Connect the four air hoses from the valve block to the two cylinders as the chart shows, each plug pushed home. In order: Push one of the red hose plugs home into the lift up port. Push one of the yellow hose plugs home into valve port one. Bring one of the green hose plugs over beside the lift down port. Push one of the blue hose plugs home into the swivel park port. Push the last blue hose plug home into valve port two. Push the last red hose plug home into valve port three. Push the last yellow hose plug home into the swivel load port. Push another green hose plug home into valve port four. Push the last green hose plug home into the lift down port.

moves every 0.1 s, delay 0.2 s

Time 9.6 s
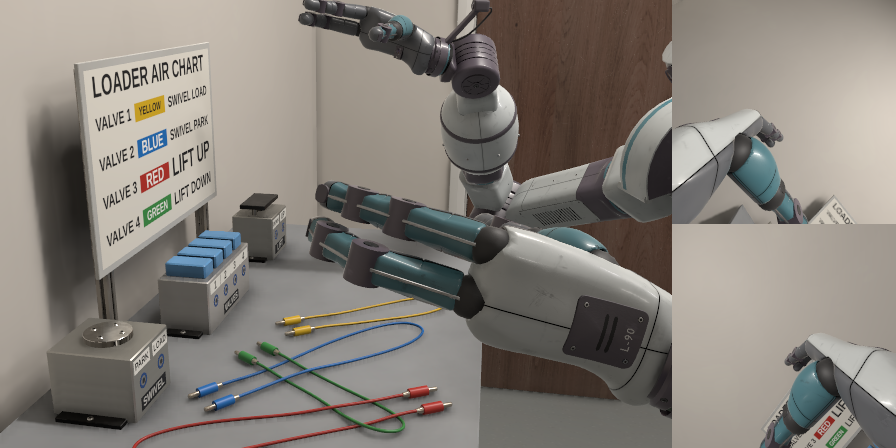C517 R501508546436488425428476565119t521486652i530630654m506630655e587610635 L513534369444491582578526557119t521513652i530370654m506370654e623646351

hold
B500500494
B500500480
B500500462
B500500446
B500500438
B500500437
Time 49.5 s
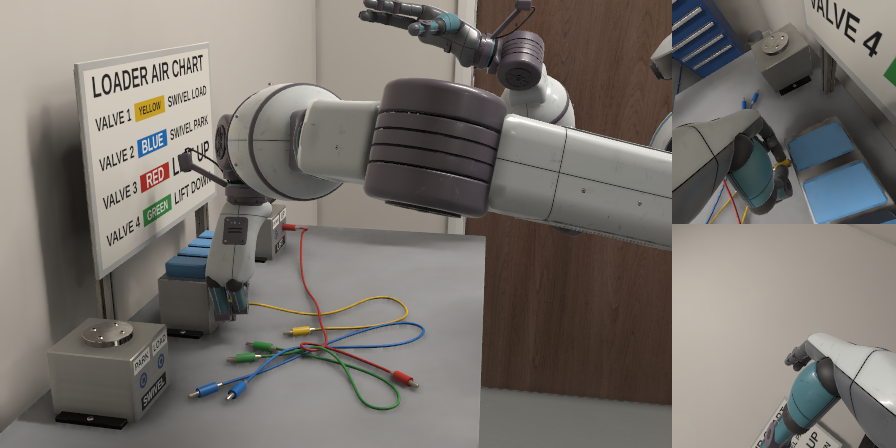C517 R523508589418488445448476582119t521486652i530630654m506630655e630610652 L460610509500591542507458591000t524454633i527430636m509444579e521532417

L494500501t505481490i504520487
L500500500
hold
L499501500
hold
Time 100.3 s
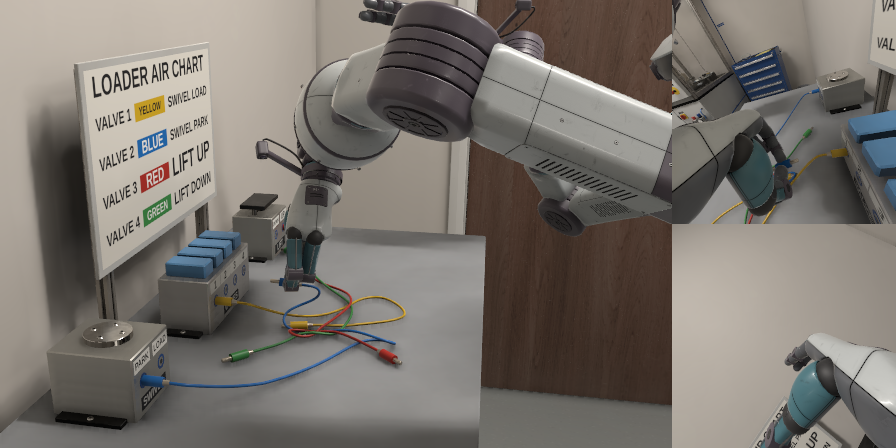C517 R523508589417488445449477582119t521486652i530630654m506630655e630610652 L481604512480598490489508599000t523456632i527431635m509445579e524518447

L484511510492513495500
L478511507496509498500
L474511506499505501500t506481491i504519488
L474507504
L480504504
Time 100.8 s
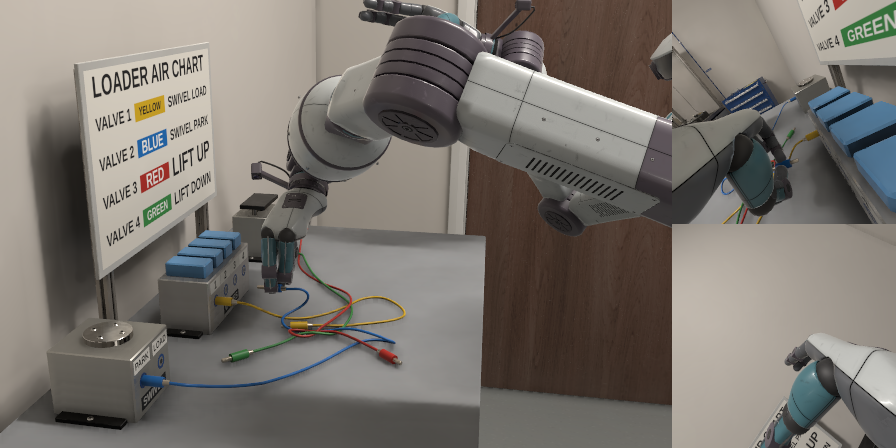C517 R523508589417488445449477582119t521486652i530630654m506630655e630610652 L474609517489597477511524596000t523456632i527431635m509445579e523522460

L489500502
hold
hold
L500500500
hold
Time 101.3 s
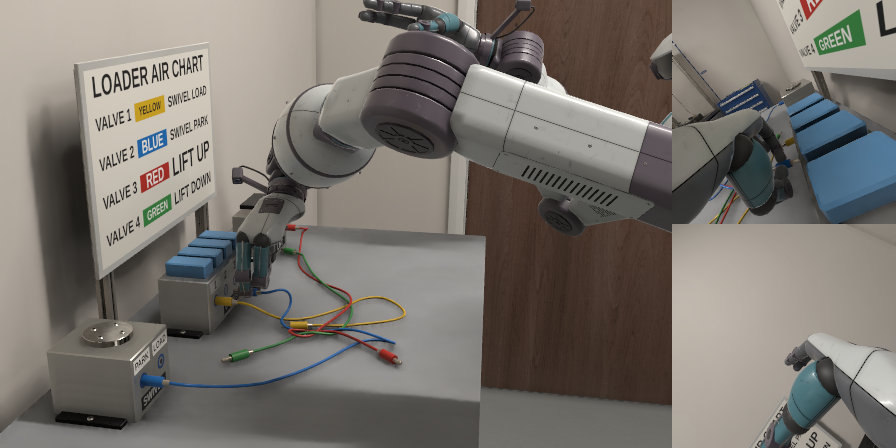C517 R523508589417488445448476582119t521486652i530630654m506630655e630610652 L465610519487597477513524596000t523456633i528431635m509445579e523526464

hold
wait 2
L499500500500499500500
L496500500500497500500
L495500501500496501500
L495500501500496501500
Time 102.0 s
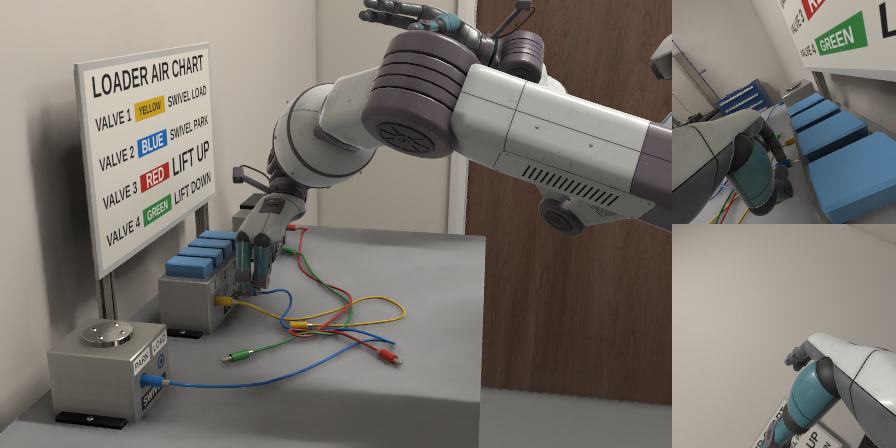C517 R523508589418488445448476582119t521486652i530630654m506630655e630610652 L465610519487597478512524596000t523456633i528431635m509445579e523526464

L495499500500497501500
L496499500
L496500501
L497500501
L497500501
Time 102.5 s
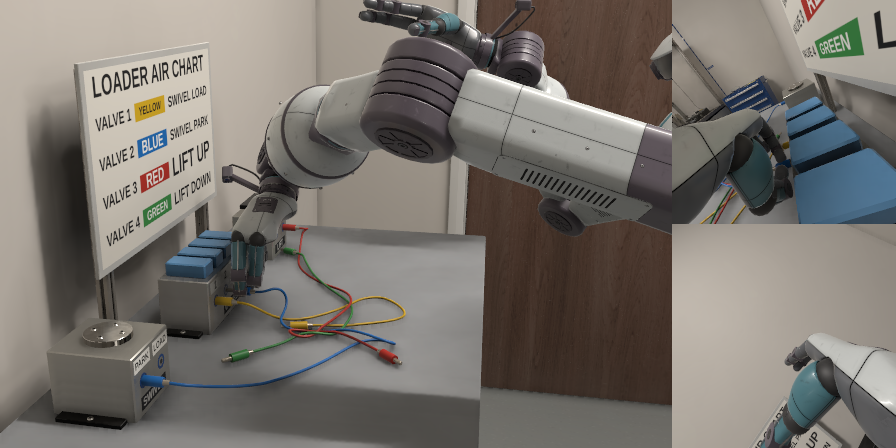C517 R523508589417488445448476582119t521486652i530630654m506630655e630610652 L462610519487596477506524597000t523456633i528431635m509445579e523528466

L496500501
L495501501
L494500502
L494500502
hold
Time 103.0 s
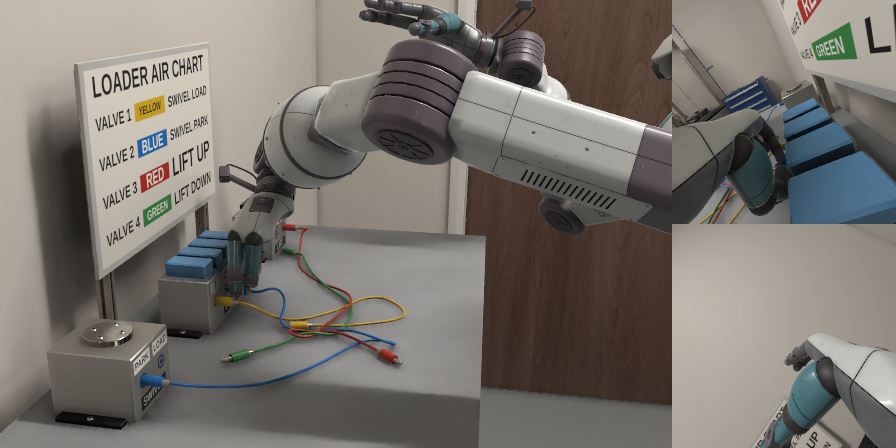C517 R524508589418488445448476582119t521486652i530630654m506630655e630610652 L461610519487596477506524597000t523455633i528431636m509445579e523529467

hold
L499501500
hold
hold
hold
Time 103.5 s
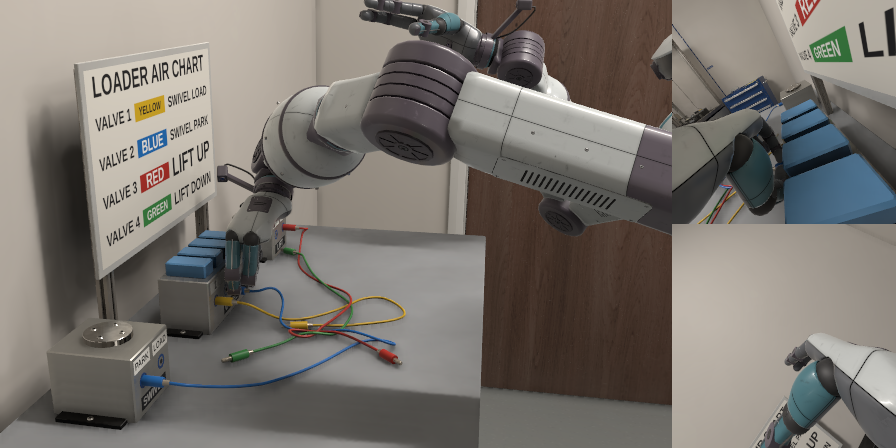C517 R524508589418488445448476582119t521486652i530630654m506630655e630610652 L460610519487596477506524597000t523455633i528431636m509445579e523529467

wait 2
L500500500t504489495i502511493
L501501500t500499500i500501500
L503501500t500501500i500499500
L505501500500501500500
L510501500500502499500t500501499i500500499
L514502499500503499500t500496499i500504498m500501514
L513502499t502488495i502512494m500501511
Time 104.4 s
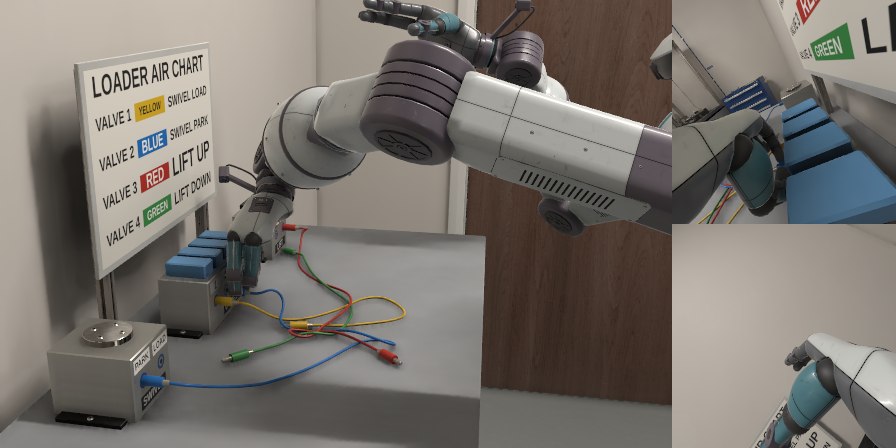C517 R523508589418488445448476582119t521486652i530630654m506630655e630610652 L461610519487596477507524597000t524457633i527429636m509445579e523528466

L509502499500502500500t503481491i503518490m500500505
Lt503482490i504517489m500500496
L500501500t502484492i502515491m500500496
Lt502483491i502516491m500500496
L499500501m500500496
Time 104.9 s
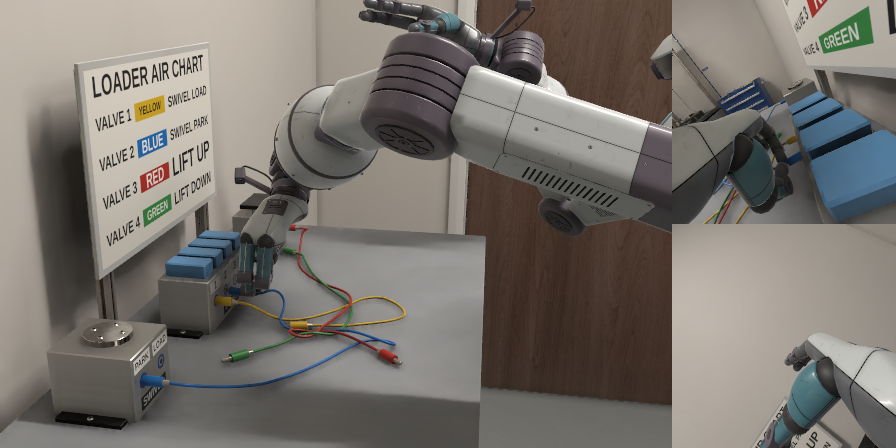C517 R523508589418488445448476582119t521486652i530630654m506630655e630610652 L466611519486596478511524596000t525452632i529433634m509446587e523526464

L496499501t503482490i503518489
L493499501t502483491i503517490m500500496
L491498501t503482490m500499497
L488498501t503481489i504519488
L486499502m500499499
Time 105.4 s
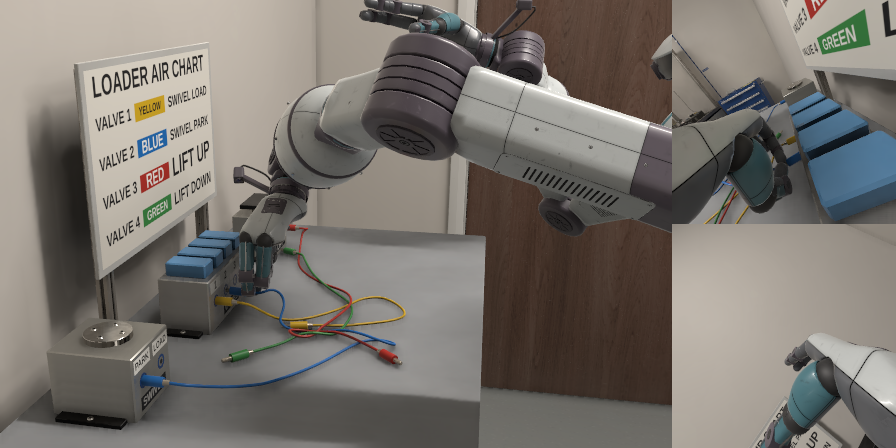C517 R524508589418488445448476582119t521486652i530630654m506630655e630610652 L466611519487597478511524596000t524452633i528434635m509446581e523527464

L486500502t505480488
L485500502
L486501502
hold
Li505521487
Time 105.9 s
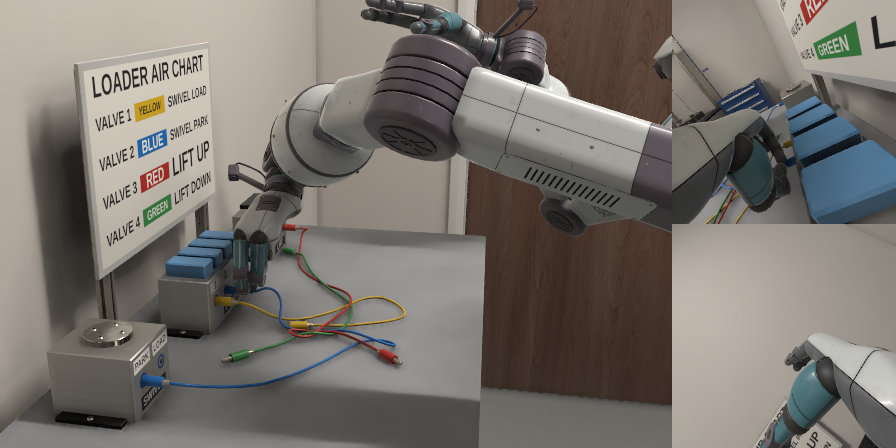C517 R524508589418488445448476582119t521486652i530630654m506630655e630610652 L463610520487597477511524596000t522451633i527433636m509444579e523527465

hold
hold
L493502501
L498502500t504488492i503514491m500500503
L499502500t503501498i501500497m500500507
L500501500t502510501i499490499m500503511
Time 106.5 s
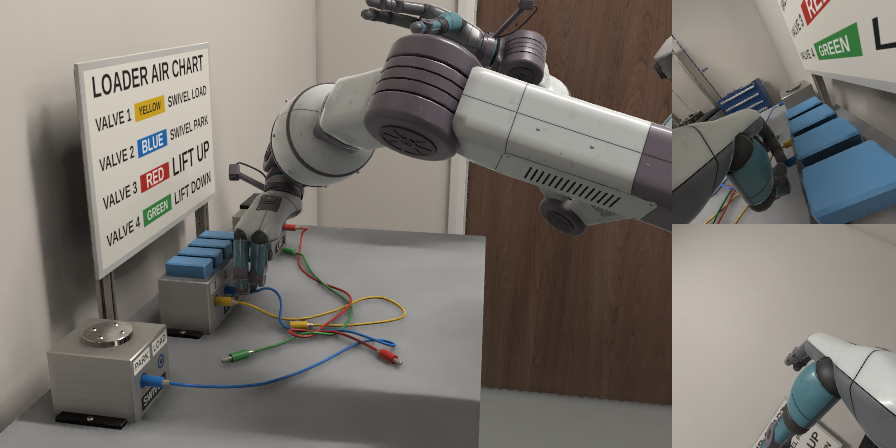C517 R524508589418488445449476582119t521486652i530630654m506630655e630610652 L464610520486596478511524597000t522450634i527433636m509444579e523527465

Lt502512502i498489500m500502510
L500499500t501504501i499496501m499500507
L503490502t500501499i500500501
L507479503t500501499i500499500
L516470501t500504499i500496500m500500501
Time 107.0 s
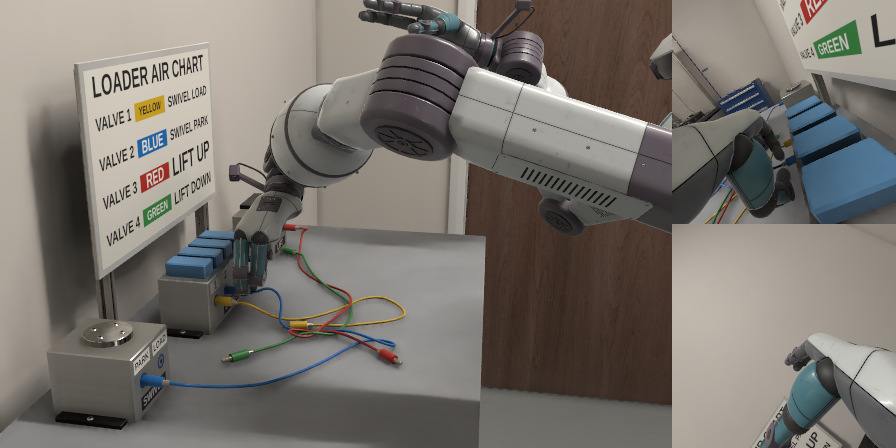C517 R523508589417488445448477582119t521486652i530630654m506630655e630610652 L464610520486596478511524596004t524459634i526424635m509446592e523527465

L524468497500499500500i499496500
L525474494501496500500e507477489
L522482493502492500500e507480492
L518490492504488501500e504487489
L515494491507485503500e501492484
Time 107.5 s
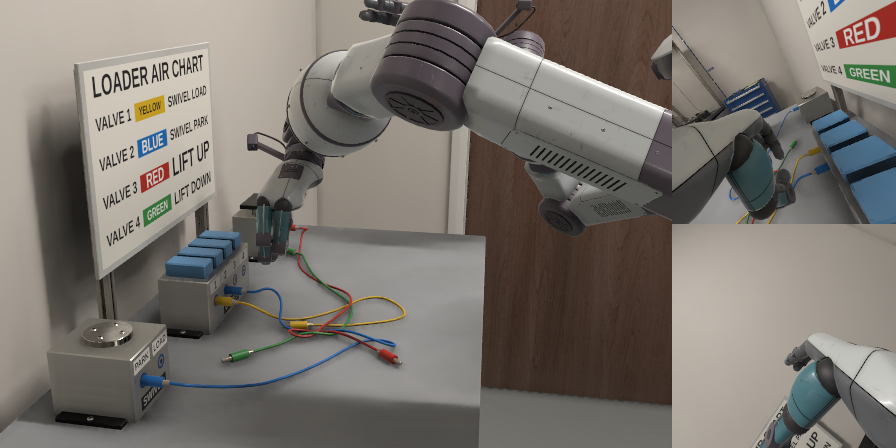C517 R524508589418488445448476582119t521486652i530630654m506630655e630610652 L474596519486597478507523597008t524462633i526421636m508446593e526517461

L513496491509485505500e499496478
L511497491511486507500e499496474
L510498492512487507500e500495472
L510499492512487507500
L509499493512487508500
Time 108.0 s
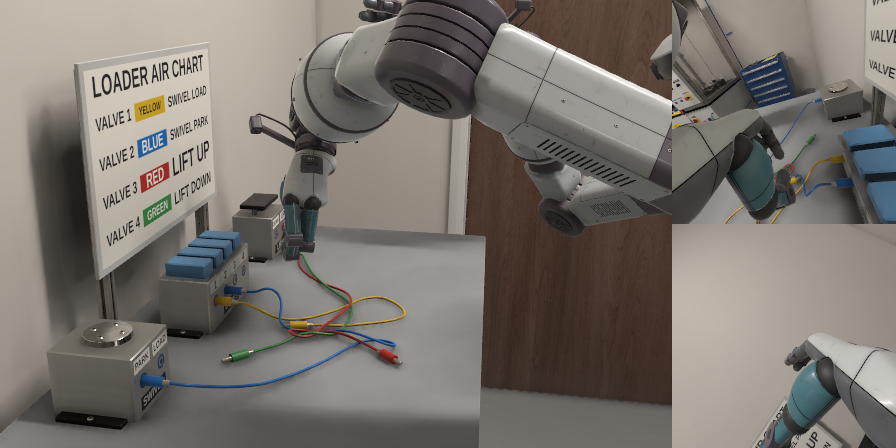C517 R523508589418488445448476582119t521486652i530630654m506630655e630610652 L481593515481598489482507598009t524462633i526421636m508446593e526512451

L509500493512488508500
L508500493512489507500
L508501493513489507500
L508501493513488507500
L508501492513488507500
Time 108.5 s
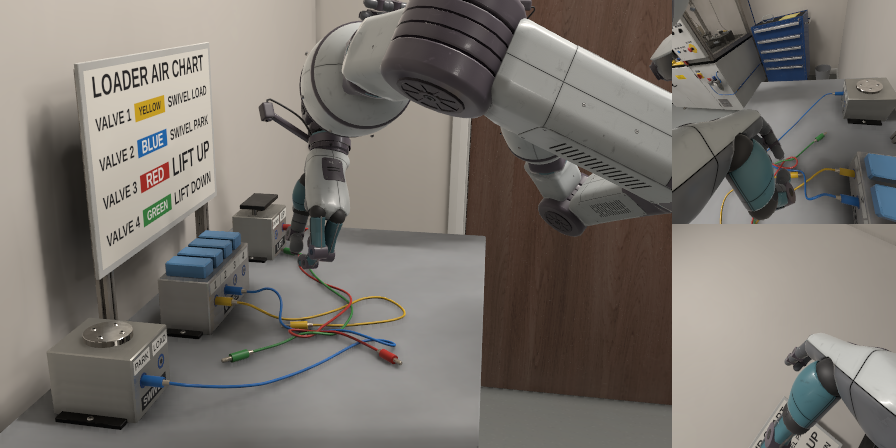C517 R523508589418488445448476582119t521486652i530630654m506630655e630610652 L485593512467594505463482591009t524462633i526421636m508446593e527510437

L508501493513489507500
L509501493513489507500e502507466
L509501493514488506500e499516466
L508502492514488505500e500517465
L509503492514488503500e503512467
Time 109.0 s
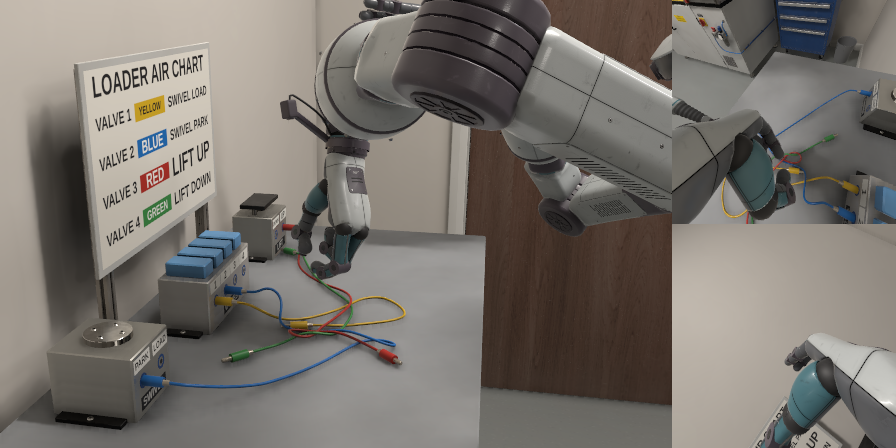C517 R523508589418488445448476582119t521486652i530630654m506630655e630610652 L489593509451586518449456574009t524462633i526421636m508446593e529511421

L510503491513488501500
L512503491512487498500
L512503490512486496500
L511504490512485495500
L511505489511486495500
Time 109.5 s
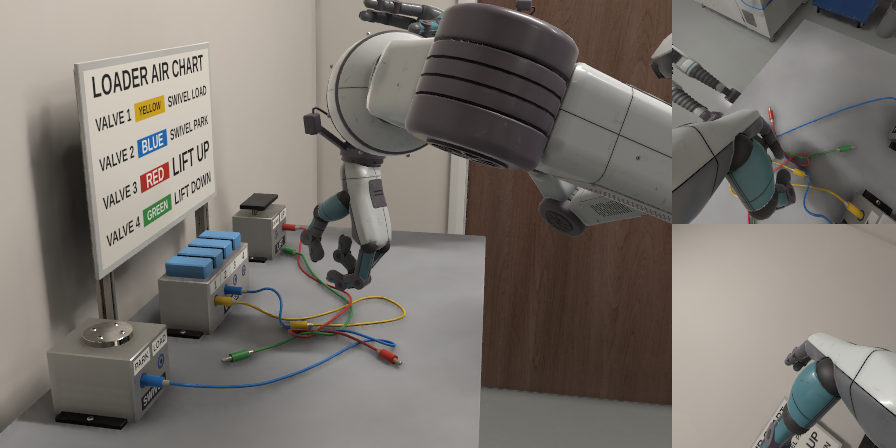C517 R523508589418488445448476582119t521486652i530630654m506630655e631610652 L494594505443579525437439548009t524462633i526421636m508446593e530517404

L512505490511486494500
L512505490510486493500
L510505491508486491500e506509482
L508504493506486489500
L506503494503487487500
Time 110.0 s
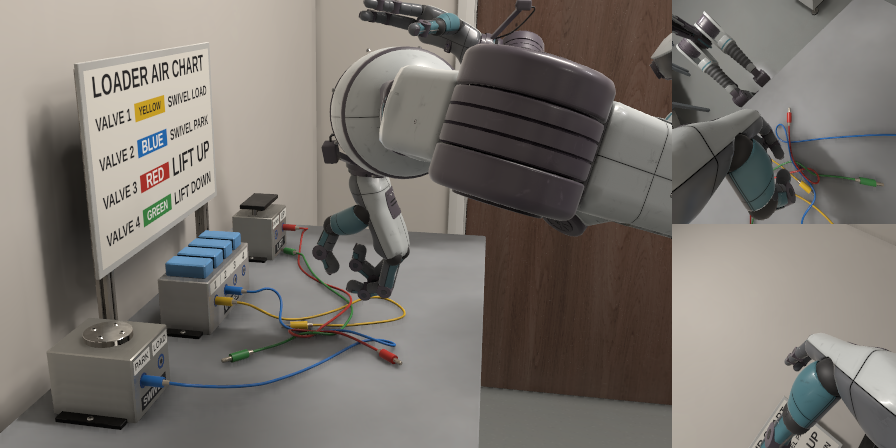C517 R523508589418488445448476582119t521486652i530630654m506630655e631610652 L500597500444579525422440517009t524462633i526421636m508446593e534523390

L505504495502487486500
L504504496501487486500
L504503496500488486500
L504503496499488486500
L504503496498487486500
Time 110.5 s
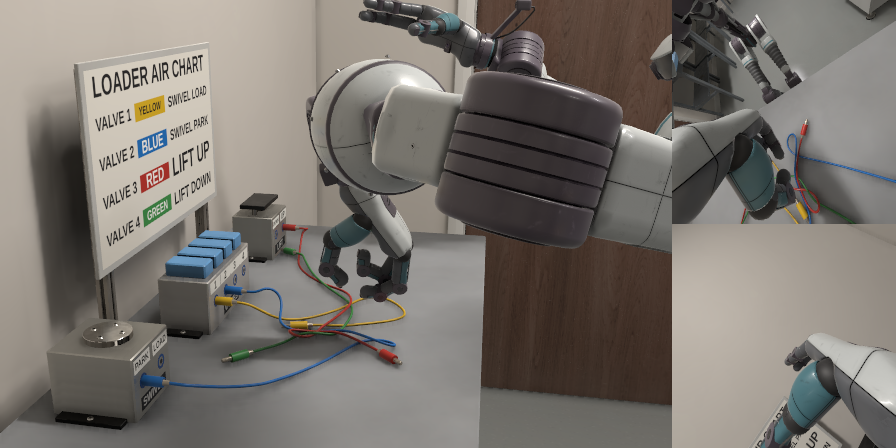C517 R523508589417488445448476582119t521486652i530630654m506630655e630610652 L504599497459590517409459494009t524462633i526421636m508446593e534527386

L503503496497487486500
L503504496497487487500e497503504
L504505496497487487500
L504505496497487487500
L505505495496487487500
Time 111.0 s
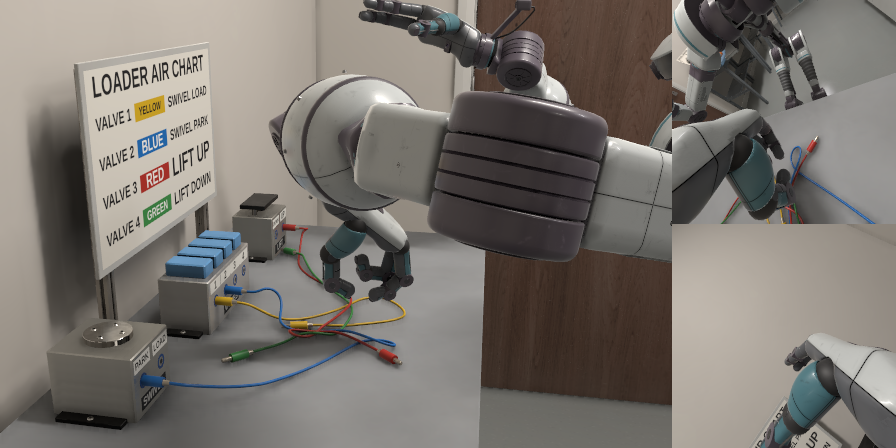C517 R523508589417488445448477582119t521486652i530630654m506630655e630610652 L506601494480598506406482473009t524462633i526421636m508446593e533531387

L505506495496486488500
L506507494496485490500
L507508492496484491500
L509507492497485494500
L509507492498486496500
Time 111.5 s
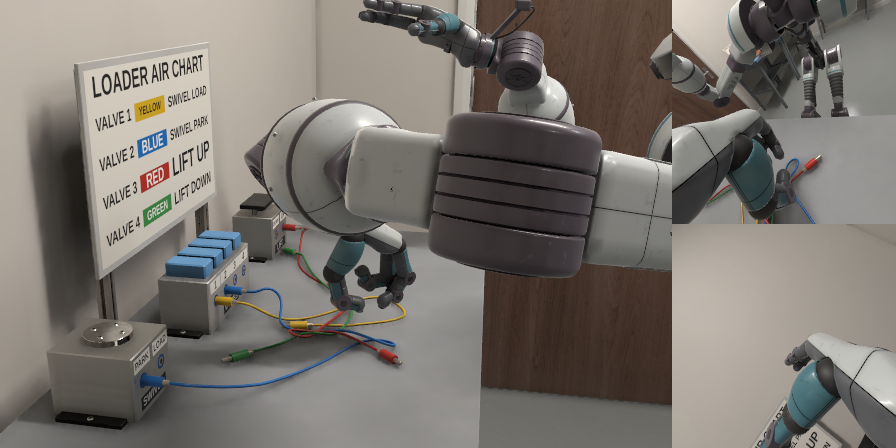C517 R523508589418488445448476582119t521486652i530630654m506630655e630610652 L510604491500600497414499450009t524462633i526421636m508446593e532534386

L506504495
L502501498500497500500
hold
hold
hold
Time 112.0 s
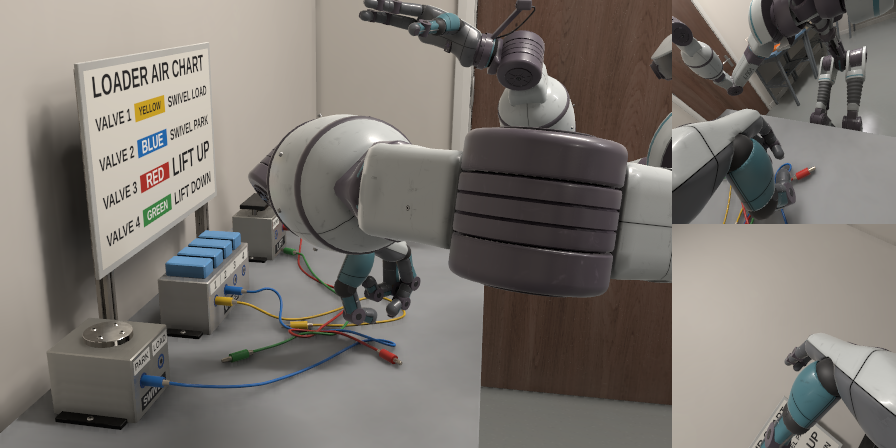C517 R523508589418488445448476582119t521486652i530630654m506630655e631610652 L513606488506600495423501436009t524462633i526421636m508446593e535536380

hold
L503508495e502500497
L505516492500501500500
L505521492
L503521494500501499500
L502519497
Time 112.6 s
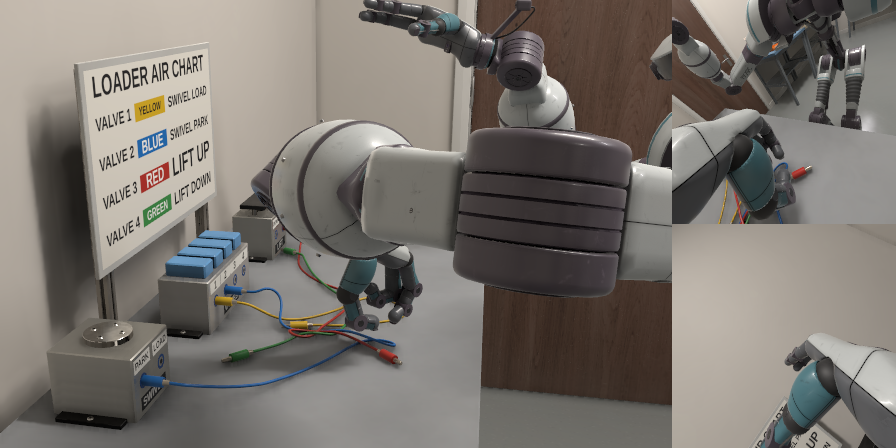C517 R523508589418488445448477582119t521486652i530630654m506630655e630610652 L515609487506600495422501437009t524462633i526421636m508446593e536536379

L501515499
L500512500
L500510500
L500508500
L500507500
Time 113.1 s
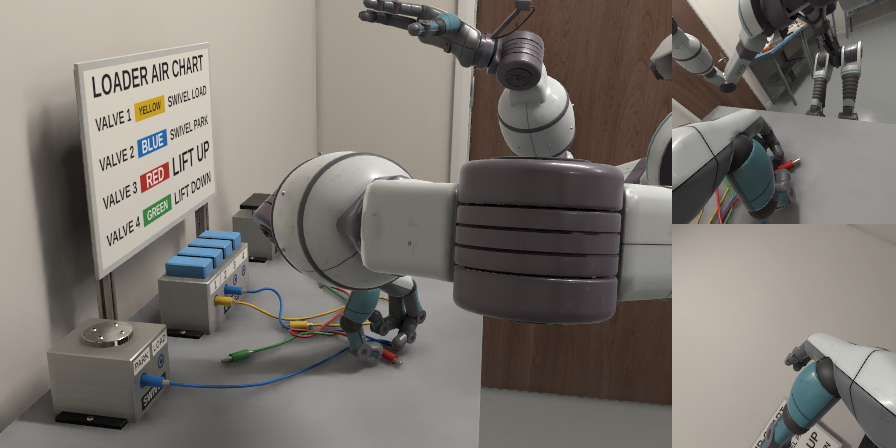C517 R523508589417488445448476582119t521486652i530630654m506630655e630610652 L516618485507600494422502438009t524462633i526421636m508446593e535541378

hold
L500503500
hold
Lt499500501
Lt499497501i500501500
Lt500494501i501505501
Lt500495500i501505500
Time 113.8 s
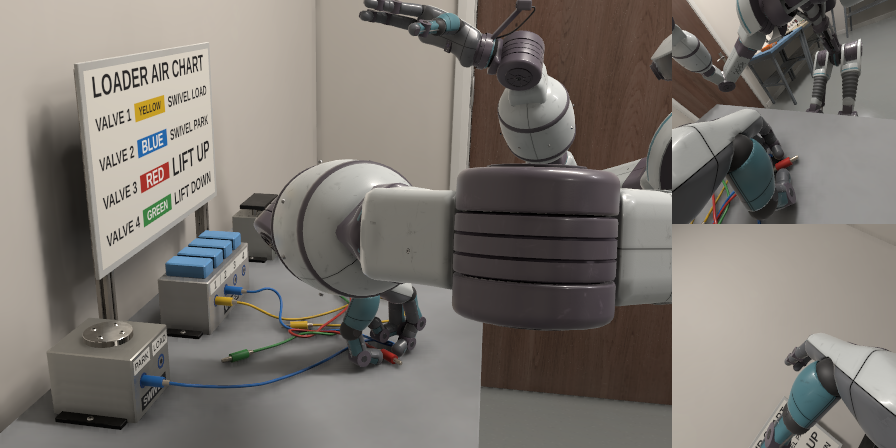C517 R523508589418488445448476582119t521486652i530630654m506630655e630610652 L516620485506600495422502438008t524462633i526421635m508446593e535542378

Li500505500
Lt500498500i500505500
hold
Lt500502500i500500501
Lt500500499i500501499m500500499
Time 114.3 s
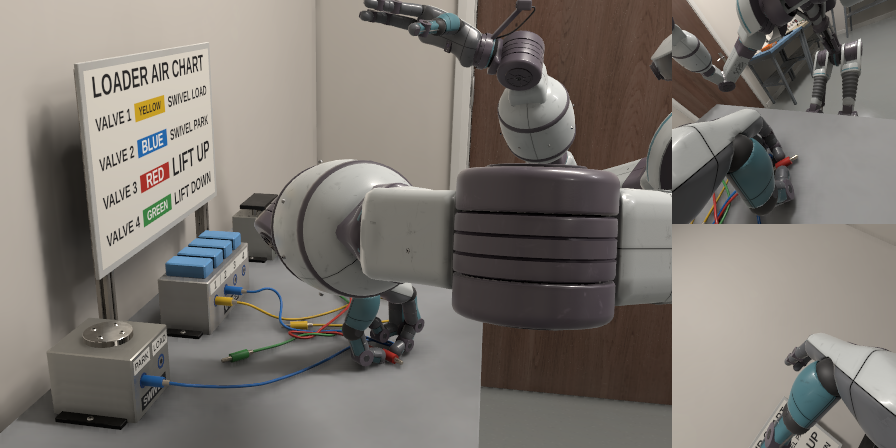C517 R523508589418488445448476582119t521486652i530630654m506630655e630610652 L516620485506600494422502438000t524457633i527427635m508446593e535542378

Lt501497498i501504498m500501496
Lt501495498i501505498
Lm500500496
L500498500t501494498i501505498m500500496
L500493500m500500496
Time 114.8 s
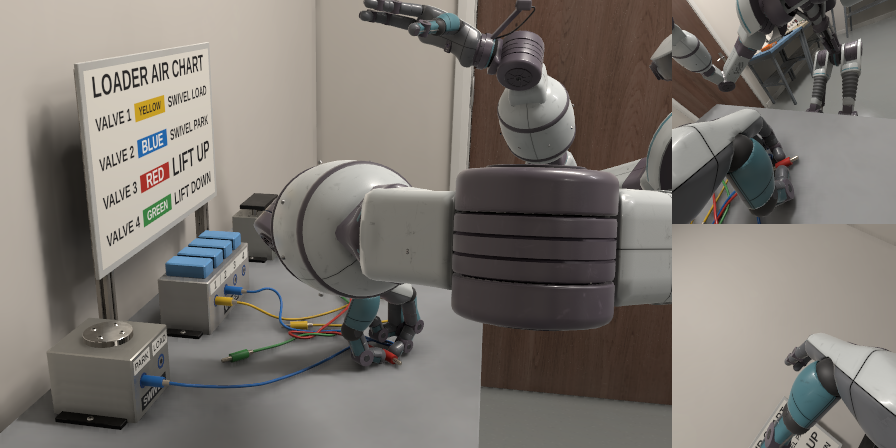C517 R523508589418488445448476582119t521486652i530630654m506630655e630610652 L516621485506600494422502438000t524457632i527429634m508447589e535542378

L499488500i501505498m500500496
L500485500m500500496e502491500
L500482500e503489499
L500481500i501506498m500500496
L500483500
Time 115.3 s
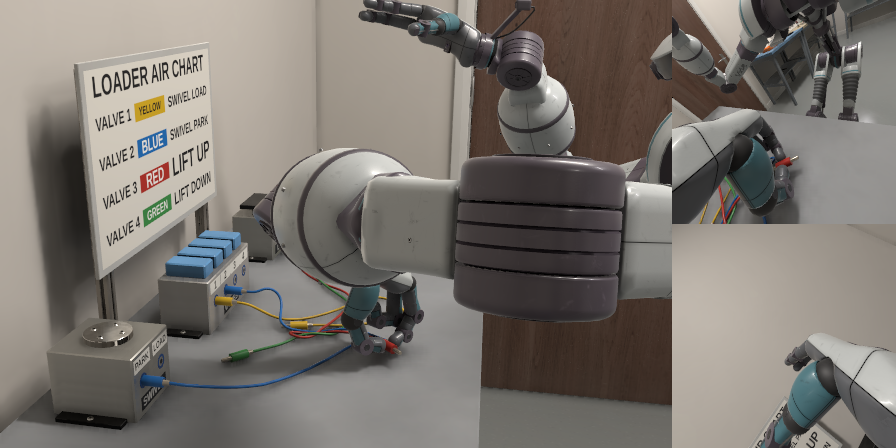C517 R523508589418488445448476582119t521486652i530630654m506630655e630610652 L515616485506600495422502438000t525456632i528429635m508446583e535540378

L500486500
L500492500t501494498m500498498
L500497500
hold
hold
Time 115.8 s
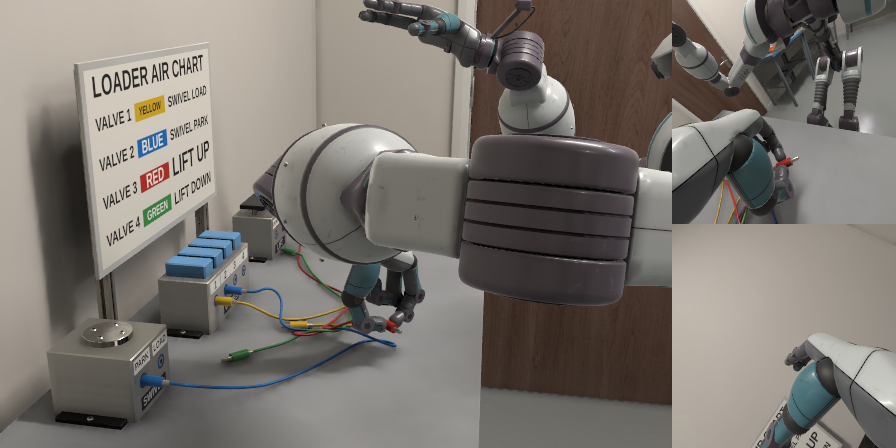C517 R523508589418488445448476582119t521486652i530630654m506630655e630610652 L516609485506600495422502438000t524456632i528429635m508445579e536536378

hold
hold
L497496504501506501500t501492497i501508496
L493491509502512503500t502486494i502514492m500500501
L492489512503515505500t503481491i503518489
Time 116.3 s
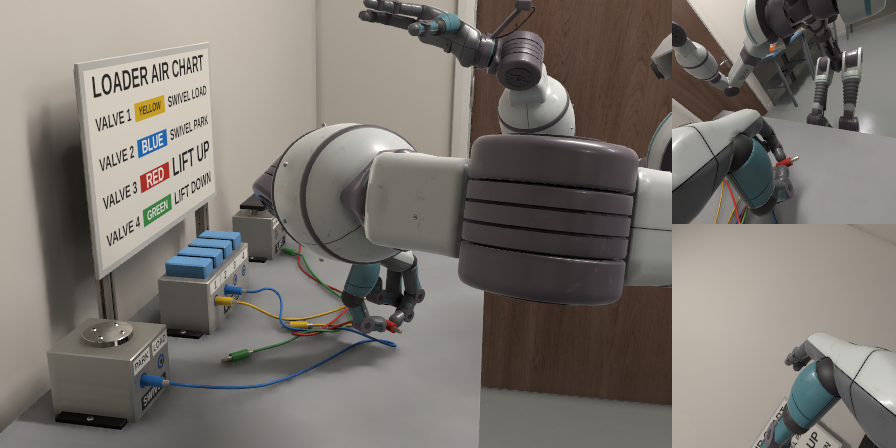C517 R523508589418488445448476582119t521486652i530630654m506630655e631610652 L515609485506600495421502438000t524456632i528429635m508444579e536536378

L493489512503516508500
L494490510504515511500t503481491i504518489
L495491509504515512500i503519489m500500499e499490507
L496493507504514512500e501489504
L497494507504513513500
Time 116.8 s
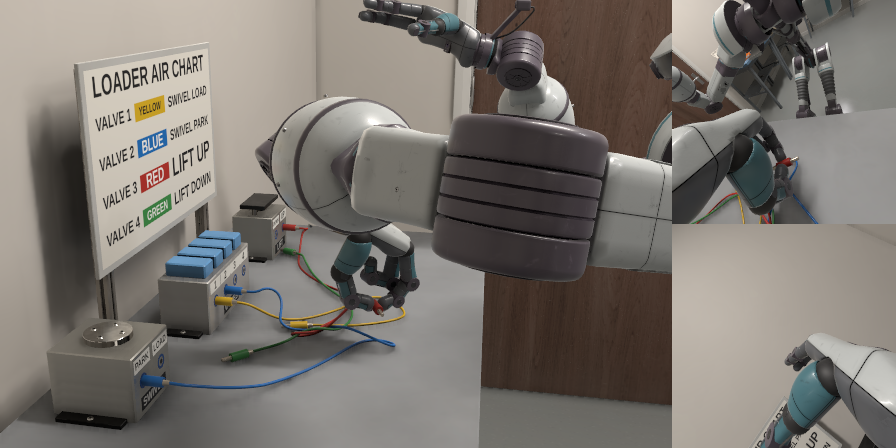C517 R523508589417488445448476582119t521486652i530630654m506630655e630610652 L511603491492600501408493461000t524454632i527430635m508444580e533534385

L497495507504513514500
L497496507503513514500
L496496507502513514500
L496497507502513514500
L496498507502513514500
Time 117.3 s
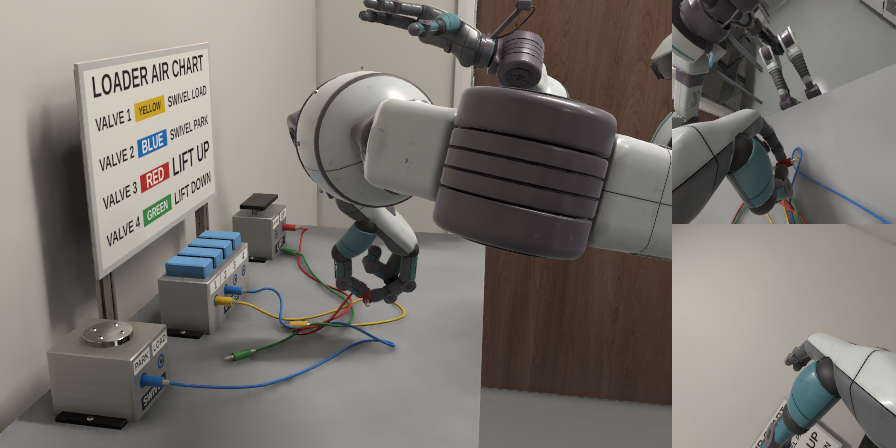C517 R523508589418488445448476582119t521486652i530630654m506630655e630610652 L508600495470595511405472483000t524454632i528430635m508444579e534530386

L497498507501513514500
L496498507500513514500
L495498509500513513500e501490505
L493499510498514512500
L492500511496514511500
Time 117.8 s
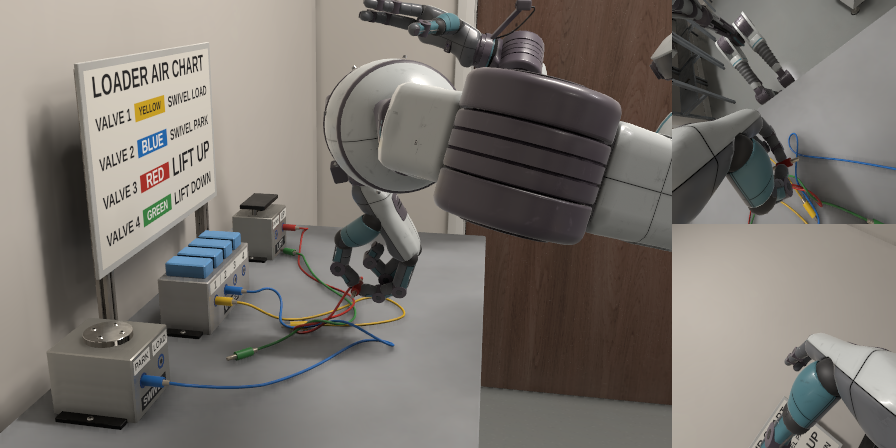C517 R523508589418488445448476582119t521486652i530630654m506630655e630610652 L505599499451584522414449505000t524454632i528430635m508444579e534527387

L490501514493515509500
L489501516491515507500
L488501516489515506500
L489502516489515506500t505482490i503519488
L489503516489515505500
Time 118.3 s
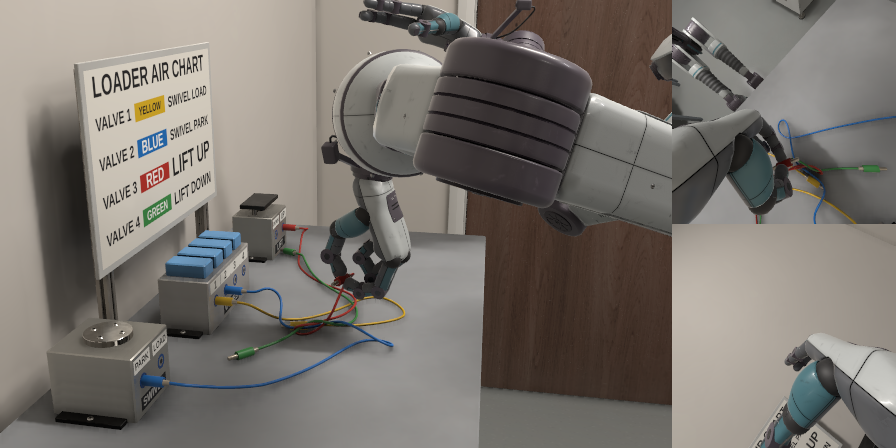C517 R523508589417488445449476582119t521486652i530630654m506630655e630610652 L499599507445579528428438532000t524454632i528430635m508444579e531522396

L489504515489514504500e493491534
L489504514488513502500e494490535
L490503513487513499500
L491502511486512496500
L491503510486511494500
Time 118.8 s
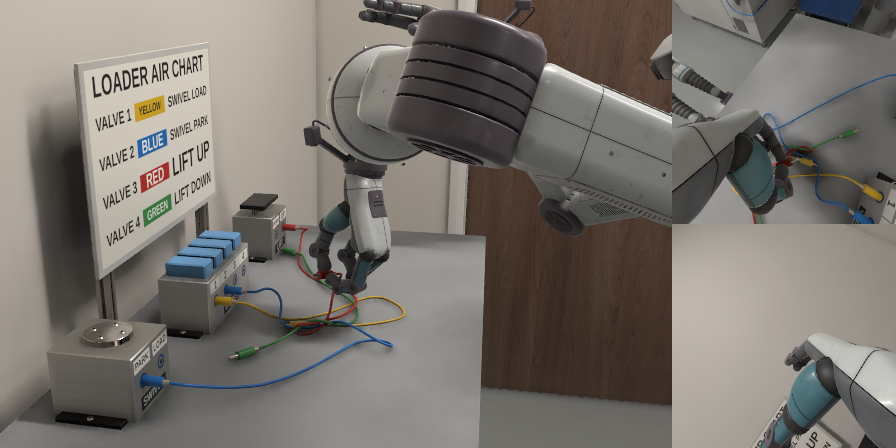C517 R523508589417488445449476582119t521486652i530630654m506630655e630610652 L494600514448581526444445562000t524454632i528430635m508444579e527518413

L492502510486511494500
L492502509486511494500
L492501509487511493500
L492502509487511493500
L492503509487511493500
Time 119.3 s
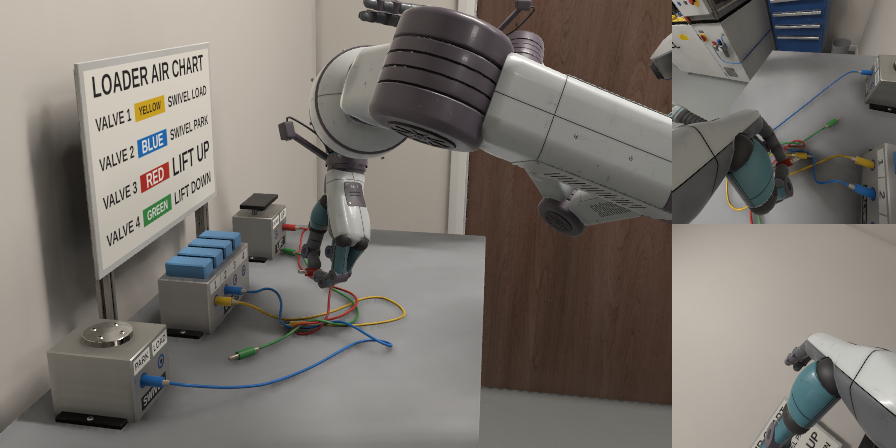C517 R523508589417488445449477582119t521486652i530630654m506630655e630610652 L490602519462592513454469583000t524454632i528430635m508444579e524518431

L492504509487511493500
L492503509487512492500
L491503510487512492500
L490504510487512493500
L490505510487512493500
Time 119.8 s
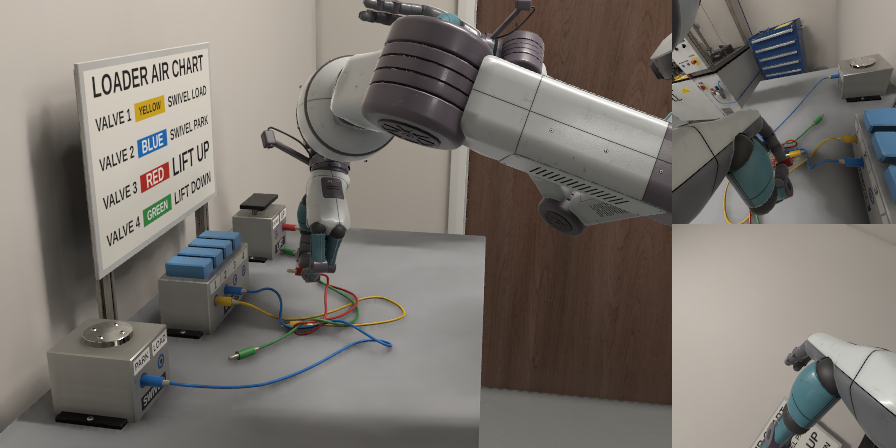C517 R523508589417488445449477582119t521486652i530630654m506630655e630610652 L486603523478598497471496596000t524454632i528430635m508444579e523521448

L489506509488513494500e504504532
L487507509490514495500e506500529
L485507508492515496500e505500525
L483508506493514497500
L479510505496510499500
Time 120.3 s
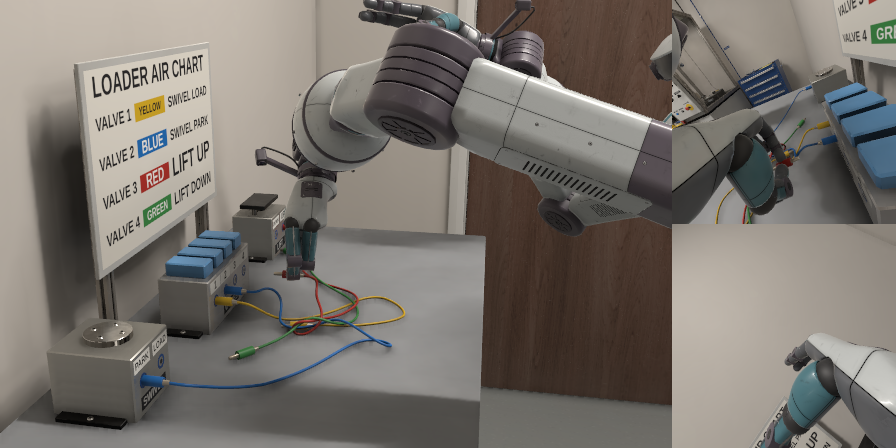C517 R523508589417488445449477582119t521486652i530630654m506630655e630610652 L481606527488597481495519598000t524455632i528430635m508444579e524524465

L474511505499505501500
L475507505
L480503504e498512504
L489500503e498509499
Le499503500
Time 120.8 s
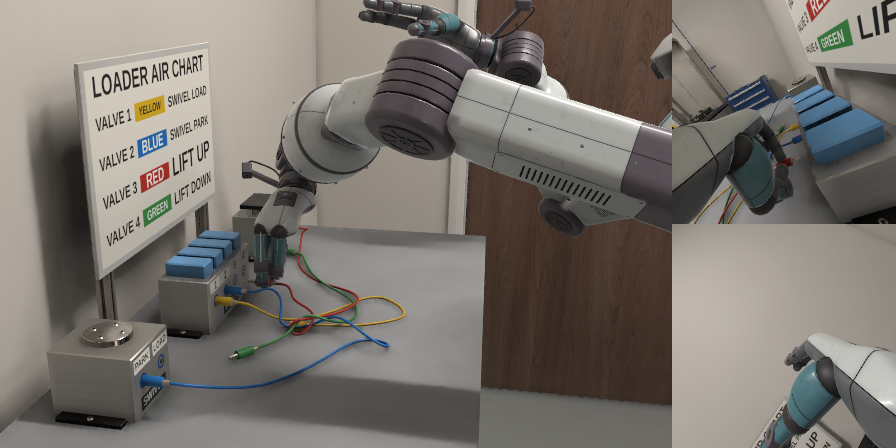C517 R523508589417488445448477582119t521486652i530630654m506630655e630610652 L469611529488597477506524597000t524455632i528430635m508444579e525528473

hold
hold
L500501500
hold
hold
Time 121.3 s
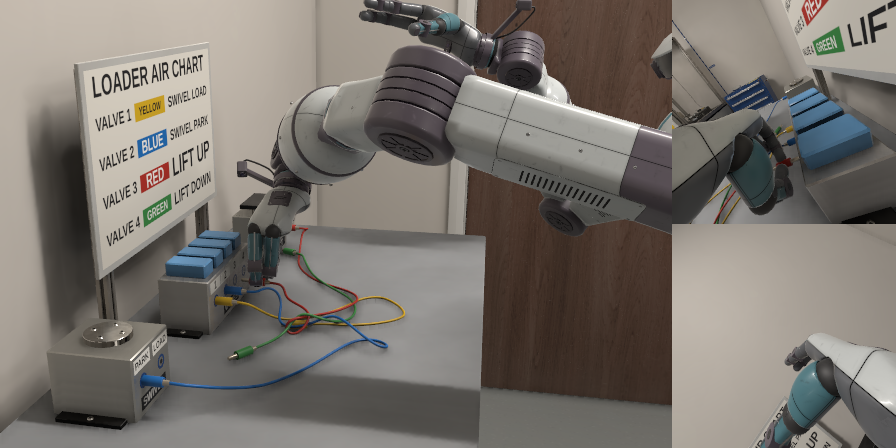C517 R523508589417488445448476582119t521486652i530630654m506630655e631610652 L468610530487597477506524597000t524455632i528430635m508444579e524530474

hold
L500500500500501500500
L498500500
L496499500500501500500
L496499501500501499500
L496500501500502499500
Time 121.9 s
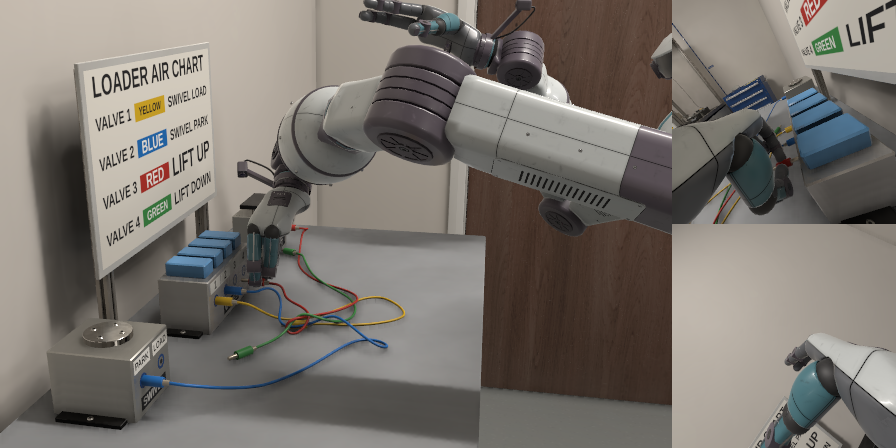C517 R523508589418488445448476582119t521486652i530630654m506630655e631610652 L467611530487597477507524597000t524454632i528430635m508444579e524530474

L496500501500501500500
L496500500t505482491
L497500501e499505498
L497500501e497509497
L496500501e498507499
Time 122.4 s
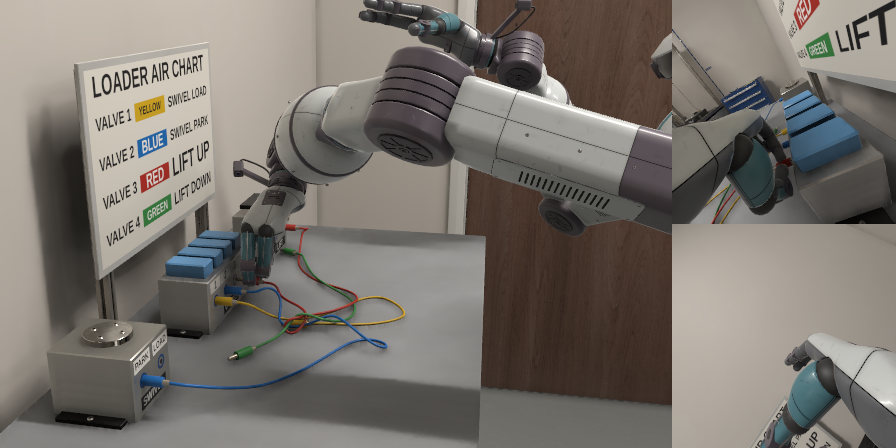C517 R523508589417488445448476582119t521486652i530630654m506630655e631610652 L465610530487597477509524597000t524455632i528430635m508444579e524531474

L495499501
L495500501
L495500501
L495501501
hold
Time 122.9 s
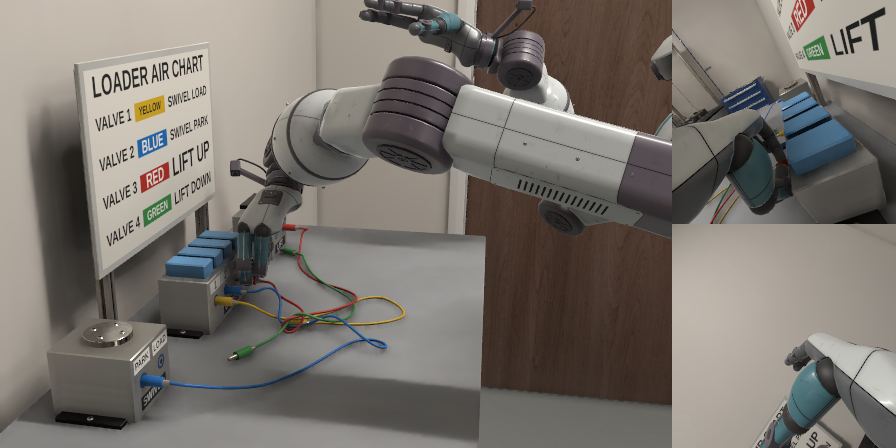C517 R524508589417488445448476582119t521486652i530630654m506630655e630610652 L464610530487597478509524597000t525455632i527430635m508444579e523533474

hold
L499501500t504486494i503515491
L500501500t501495498i501505497
L502501500t500501500i501500500
L504501499500501500500i500499500
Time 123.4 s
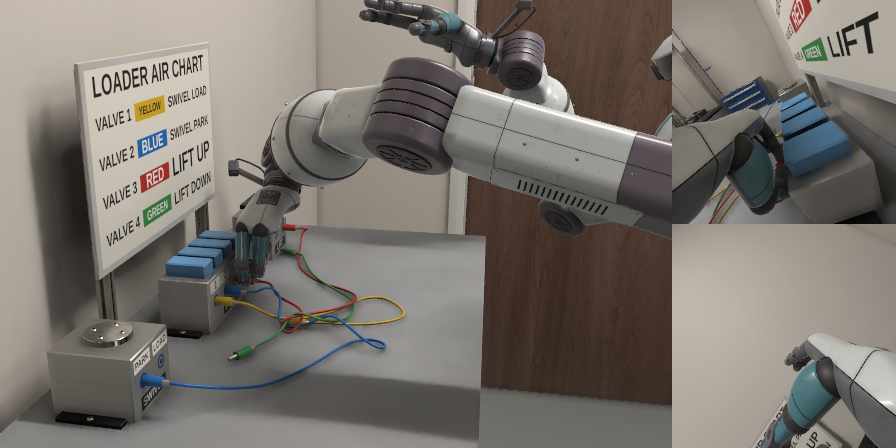C517 R524508589418488445448476582119t521486652i530630654m506630655e630610652 L463610530487597478509524597000t525455632i527430635m508444579e523534475

L510501498t500501500e501492496
L514501498500502500500t500497499i500504498m500501514e503486497
L512501498t501489495i502511494m500501511e503487498
L508501498t502482491i504517490m500500505
Lt501488494i502511494m500500496
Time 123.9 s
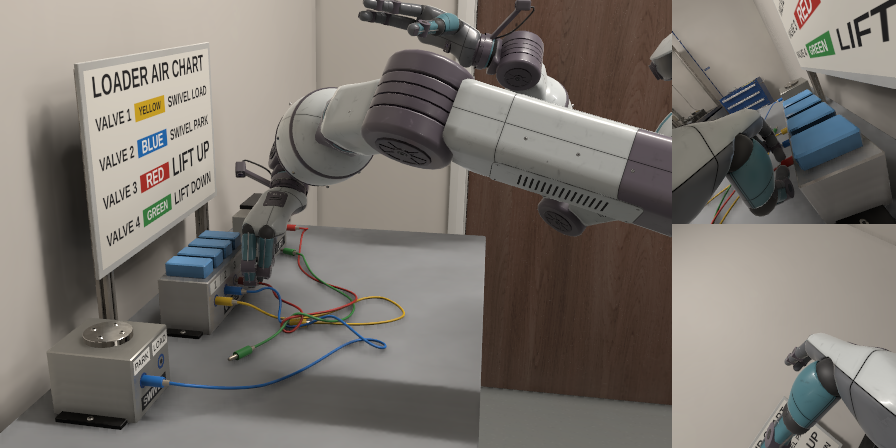C517 R523508589418488445448476582119t521486652i530630654m506630655e630610652 L466611530486597478510524597000t525456633i527428636m508445581e524530473

Lt500492497i501507497m500500496
L499499500t501490496i502509496m500500496
L498499501t500493497i501506497m500500496
L496499501t501492497i502507497
L493498501t501490495i501510495m500500496
